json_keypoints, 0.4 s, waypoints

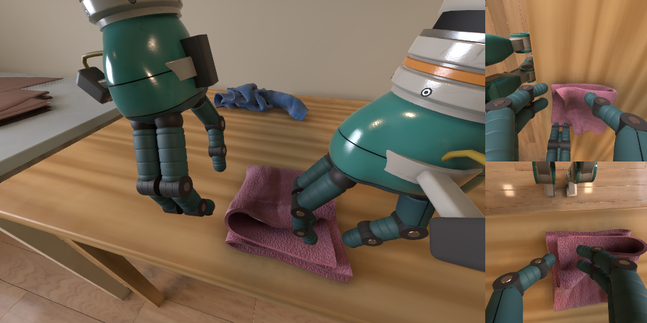R 312 -51 50, 0 10 -99, 1 99 10, 28, tips 0 -23 145, 12 22 147, -12 22 146. L 319 96 86, -1 -20 -98, 100 0 -1, 51, tips 0 35 146, 12 -33 147, -12 -33 146. Base. Head 14 39. Camera 191 21 230, 75 19 -63, 25 -97 0
{"right": {"points": [311.4, -63.5, 169.1, 311.7, -75.3, 47.3, 311.9, -27.4, 52.2], "thumb": [0.0, -23.3, 145.3], "index": [11.5, 22.0, 146.5], "middle": [-11.5, 22.0, 146.5]}, "left": {"points": [320.2, 119.5, 203.9, 354.7, 95.6, 86.1, 284.0, 95.8, 86.6], "thumb": [0.0, 34.7, 145.5], "index": [11.5, -33.1, 146.7], "middle": [-11.5, -33.1, 146.5]}, "base": [0.0, 0.0, 0.000], "head": [0.249, 0.681]}

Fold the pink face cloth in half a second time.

{"right": {"points": [311.5, -67.0, 146.7, 311.9, -74.8, 24.5, 312.2, -26.9, 31.1], "thumb": [0.0, -23.4, 145.2], "index": [11.5, 22.3, 146.6], "middle": [-11.5, 22.2, 146.5]}, "left": {"points": [320.3, 119.5, 204.1, 354.9, 95.6, 86.3, 284.0, 95.8, 86.8], "thumb": [0.0, 34.6, 145.6], "index": [11.5, -33.6, 146.7], "middle": [-11.5, -33.7, 146.4]}, "base": [-0.1, 0.0, 0.000], "head": [0.248, 0.680]}
